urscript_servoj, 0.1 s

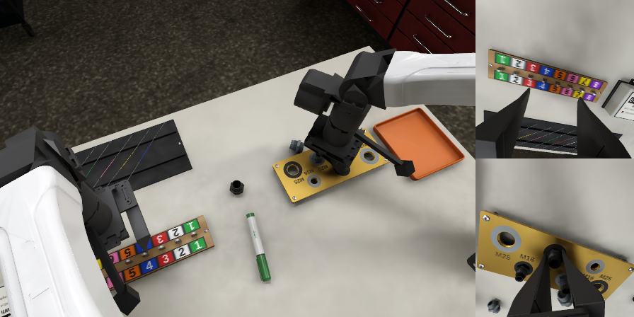R joints 29 31 85 64 90 4, 372 -120 33, 0 0 -100, -42 91 0, 23. L joints -6 29 69 81 93 -9, 415 351 115, 1 5 -100, 5 100 5, 75. Camera 241 217 612, 42 -23 -88, -52 -85 -3
servoj([0.5120, 0.5462, 1.4784, 1.1173, 1.5662, 0.0766]) # right
rq_move(176) # right
servoj([-0.0991, 0.5074, 1.2112, 1.4118, 1.6223, -0.1533]) # left
rq_move(0) # left

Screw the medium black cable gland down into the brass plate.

servoj([0.4703, 0.5339, 1.4990, 1.1138, 1.5664, 0.4410]) # right
rq_move(210) # right
